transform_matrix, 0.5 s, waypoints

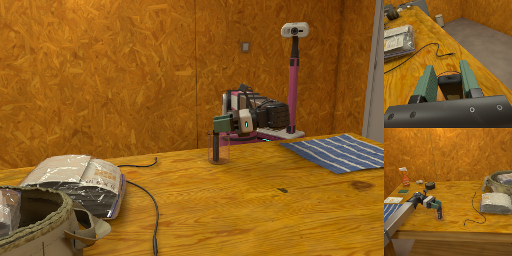R 738 601 120, 67 -73 -15, -74 -67 0, 39. Camera 1494 1332 385, -64 -72 -25, -74 67 -2
matrix: 0.102 -0.740 0.665 0.738 -0.110 -0.673 -0.732 0.601 0.989 0.001 -0.150 0.120; gripper: 0.039

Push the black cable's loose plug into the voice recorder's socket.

matrix: 0.105 -0.741 0.663 0.738 -0.117 -0.672 -0.731 0.602 0.988 -0.001 -0.157 0.121; gripper: 0.056
